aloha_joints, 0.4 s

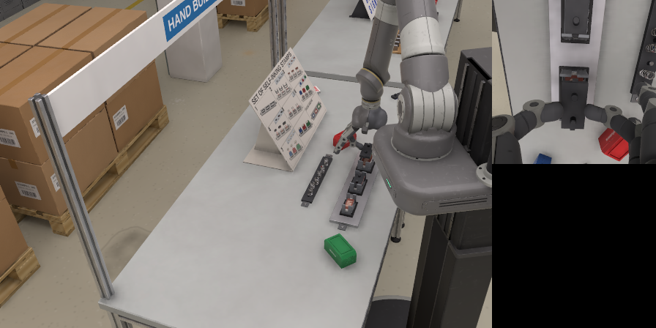R joints 96 42 8 130 -36 12 -32, 74 -384 934, 0 0 -100, 88 -48 0, 27, tips 0 -27 158, 30 97 176, 0 24 160, -30 98 175. Torso joints 943. Base. Camera 540 1064 2028, -3 -80 -60, -99 9 -7
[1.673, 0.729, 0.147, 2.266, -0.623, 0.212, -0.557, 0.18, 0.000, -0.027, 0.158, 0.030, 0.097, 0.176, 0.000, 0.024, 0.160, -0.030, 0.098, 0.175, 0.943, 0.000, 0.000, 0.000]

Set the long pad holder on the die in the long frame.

[1.692, 0.763, 0.148, 2.257, -0.622, 0.185, -0.563, 0.08, 0.000, -0.022, 0.156, 0.030, 0.097, 0.176, 0.000, 0.016, 0.157, -0.030, 0.098, 0.175, 0.943, 0.000, 0.000, 0.000]
